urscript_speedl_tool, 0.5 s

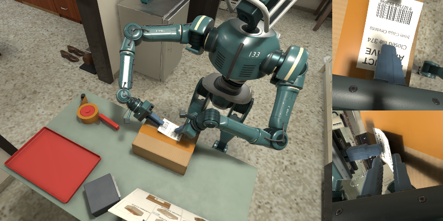R 15 759 519, 81 46 -36, -43 89 17, 16. L 97 772 489, -54 82 22, 40 2 92, 0. Base. Camera 893, 4 79 62, 100 -6 0

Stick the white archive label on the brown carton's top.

speedl(in_tool([-0.036, -0.003, -0.208, -0.14, 0.82, -0.05]), a=5) # right
rq_move(117) # right
speedl(in_tool([0.043, 0.001, -0.007, -0.01, 0.00, 0.00]), a=5) # left
rq_move(255) # left
set_base([0.000, 0.000, 0.000])
